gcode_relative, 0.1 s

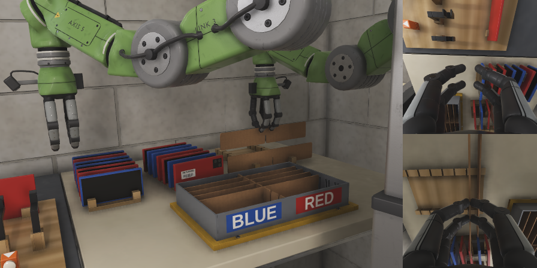R 453 -244 123, 1 0 -100, -98 20 -1, 0, tips 18 -6 146, 18 7 146, -18 6 146, -18 -6 146. L 471 332 175, 0 0 -100, 98 -21 0, 16, tips 18 16 147, 18 -16 146, -18 -16 146, -18 16 146. Base. Camera -255 531 317, 78 -59 -20, -61 -79 -4

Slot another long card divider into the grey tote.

T1 G91 G1 X-15.3 Y15.4 Z3.4
T2 G91 G1 X0.0 Y0.0 Z0.0 A0.0 B0.0 C0.0 S16.3
